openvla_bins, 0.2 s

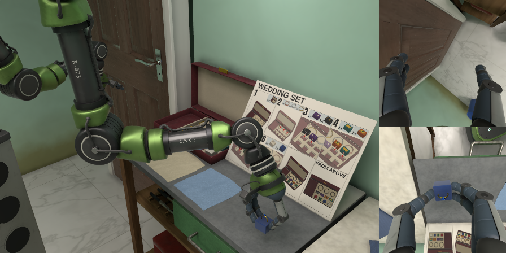R 189 235 892, 4 88 47, -67 -32 66, 29, tips 0 -23 145, 12 23 147, -12 23 147. L -340 -115 1523, 27 57 78, -43 79 -43, 126, tips 0 75 145, 12 -74 147, -12 -74 147. Camera 1514, -4 -88 -47

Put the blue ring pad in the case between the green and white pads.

119 114 152 128 130 128 29 128 128 128 128 128 128 128 128 128 128 128 128 128 128 128 255 128 128 128 128 128 128 128 128 128
